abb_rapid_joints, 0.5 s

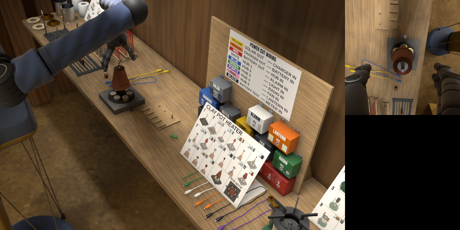R joints 108 5 -110 93 -70 16 -1, 735 150 264, 0 0 -100, -100 1 -1, 152, tips 0 -92 177, 15 90 178, -15 90 178. Torso joints 874. Base. Camera -129 -1568 1439, 45 63 -63, 82 -57 1
MoveAbsJ [107.8,4.6,-110.4,93.2,-70.4,16.1,-1.2], vmax, fine, tool0;
g_MoveTo 152.3;
Set_thumb [0.0,-91.8,176.8];
Set_index [15.2,89.9,178.2];
Set_middle [-15.2,90.0,178.2];
Set_torso [874.2];
Set_base [0.0,0.0,0.0];

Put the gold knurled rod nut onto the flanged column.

MoveAbsJ [108.1,7.9,-110.2,95.5,-71.0,15.6,0.7], vmax, fine, tool0;
g_MoveTo 130.2;
Set_thumb [0.0,-76.7,176.2];
Set_index [15.2,73.7,177.6];
Set_middle [-15.2,73.7,177.7];
